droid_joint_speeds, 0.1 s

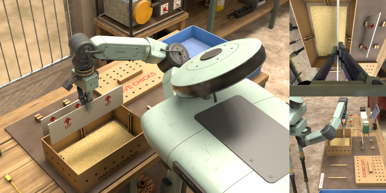R joints 35 116 -58 107 -54 109 -14, 555 174 1069, 1 0 -100, 99 16 1, 3. Torso joints 584. Base. Camera -426 602 1963, 64 -44 -63, -56 -83 1

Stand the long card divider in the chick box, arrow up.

[0.13, 0.01, 0.19, 0.29, 0.19, -0.05, 0.23, 1.00, 0.000, 0.000, 0.000, 0.00]
